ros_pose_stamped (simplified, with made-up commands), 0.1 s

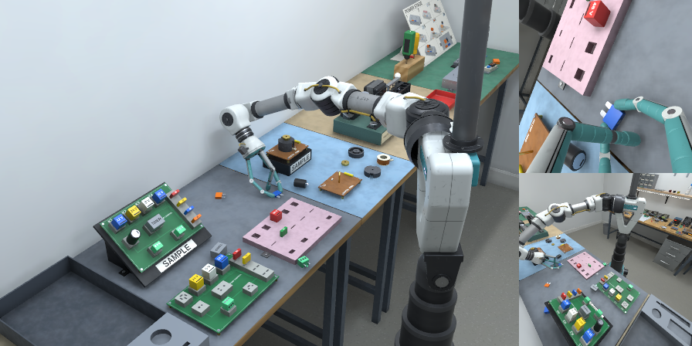R 453 -464 20, -55 44 -71, 55 -45 -70, 42, tips 0 41 169, 19 10 201, -18 10 200. Base. Camera 305 1233 1118, 10 -85 -52, -99 -11 -2
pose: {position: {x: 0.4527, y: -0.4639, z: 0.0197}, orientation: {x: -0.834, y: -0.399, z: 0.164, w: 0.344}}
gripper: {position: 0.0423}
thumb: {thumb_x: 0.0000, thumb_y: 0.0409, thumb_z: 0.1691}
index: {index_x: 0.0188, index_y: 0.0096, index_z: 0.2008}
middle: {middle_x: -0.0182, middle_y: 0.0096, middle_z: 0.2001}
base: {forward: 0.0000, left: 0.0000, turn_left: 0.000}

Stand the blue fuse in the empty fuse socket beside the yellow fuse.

pose: {position: {x: 0.4530, y: -0.4629, z: 0.0319}, orientation: {x: -0.834, y: -0.399, z: 0.164, w: 0.344}}
gripper: {position: 0.0272}
thumb: {thumb_x: 0.0000, thumb_y: 0.0404, thumb_z: 0.1693}
index: {index_x: 0.0058, index_y: 0.0083, index_z: 0.1975}
middle: {middle_x: -0.0048, middle_y: 0.0084, middle_z: 0.1969}
base: {forward: 0.0000, left: 0.0001, turn_left: 0.000}
